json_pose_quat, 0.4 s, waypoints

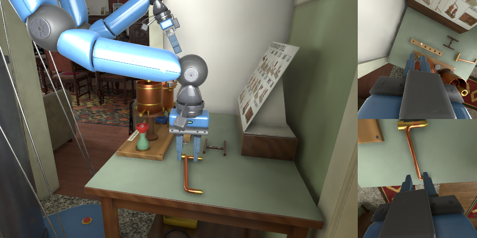R 534 -252 867, 0 6 -100, 99 -13 0, 32. L 526 213 1100, 42 0 -91, 0 -100 0, 17. Base. Camera 473 -802 1176, 6 93 -35, 100 -6 2
{"right": {"position": [0.534, -0.252, 0.867], "rotation": [0.021, -0.751, -0.659, -0.020], "gripper": 0.032}, "left": {"position": [0.526, 0.213, 1.100], "rotation": [0.001, 0.976, -0.001, 0.216], "gripper": 0.017}, "base": [0.000, 0.000, 0.000]}

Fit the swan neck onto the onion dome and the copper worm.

{"right": {"position": [0.533, -0.252, 0.794], "rotation": [0.003, -0.730, -0.684, -0.008]}}
